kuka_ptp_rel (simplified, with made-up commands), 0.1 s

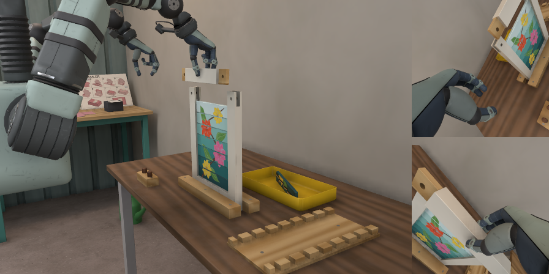R joints 157 -3 51 77 56 -37 -9, 517 -2 390, 0 0 -100, 100 0 0, 18, tips 13 26 106, 19 57 108, 3 57 109, -8 34 55. L joints 167 49 51 101 72 -33 -57, 445 270 386, -1 0 -100, -94 34 1, 30, tips 13 -18 104, 20 -61 105, 5 -61 105, -8 -34 55. Torso joints 598. Base. Camera 20 -910 422, 47 86 -21, 87 -49 -3

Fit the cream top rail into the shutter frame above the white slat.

R: PTP_REL {A1 -1.08, A2 -0.64, A3 -0.70, A4 -1.35, A5 -0.53, A6 0.09, A7 -0.25}
R: GRIP(4.0)
L: PTP_REL {A1 0.18, A2 0.04, A3 0.09, A4 0.20, A5 0.10, A6 -0.01, A7 0.14}
L: GRIP(30.2)
